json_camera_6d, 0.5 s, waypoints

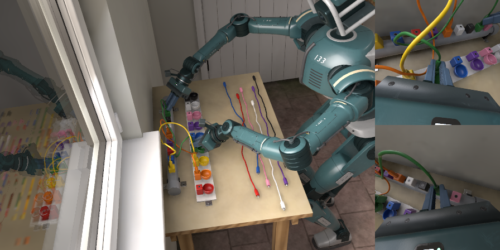R -85 -80 1736, -50 84 22, -57 -50 65, 12. L 29 74 1592, -64 28 72, 42 -65 63, 12. Base. Camera 1182, -11 -73 -67
{"right": {"position": [-0.085, -0.080, 1.736], "rotation": [-0.655, -0.197, -0.730, -0.571, -0.505, 0.648], "gripper": 0.012}, "left": {"position": [0.029, 0.074, 1.592], "rotation": [-0.644, -0.704, -0.299, 0.420, -0.653, 0.631], "gripper": 0.012}, "base": [0.000, 0.000, 0.000]}

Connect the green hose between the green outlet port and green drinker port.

{"right": {"position": [-0.084, -0.081, 1.736], "rotation": [-0.655, -0.197, -0.730, -0.571, -0.504, 0.648], "gripper": 0.024}, "left": {"position": [0.029, 0.074, 1.592], "rotation": [-0.644, -0.704, -0.299, 0.419, -0.652, 0.632], "gripper": 0.023}, "base": [0.000, 0.000, 0.000]}
